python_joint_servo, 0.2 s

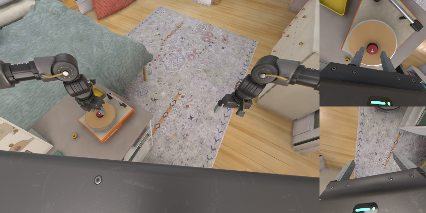R joints 78 44 -102 100 -70 -12 145, 482 -299 136, 1 -1 -100, 0 100 -1, 110. L joints 73 52 -97 111 -75 -17 -45, 430 370 126, 1 0 -100, -21 -98 0, 48. Torso joints 853. Base. Camera 117 36 754, 51 2 -86, 8 -100 2
right.servo_j([1.361, 0.771, -1.781, 1.747, -1.228, -0.206, 2.525])
right.gripper.move(0.110)
left.servo_j([1.282, 0.907, -1.691, 1.932, -1.317, -0.305, -0.784])
left.gripper.move(0.048)
torso.move(0.853)
base.move(0.000, 0.000, 0.000)

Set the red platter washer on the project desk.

right.servo_j([1.361, 0.771, -1.781, 1.746, -1.228, -0.206, 2.524])
left.servo_j([1.265, 0.901, -1.695, 1.909, -1.302, -0.309, -0.803])
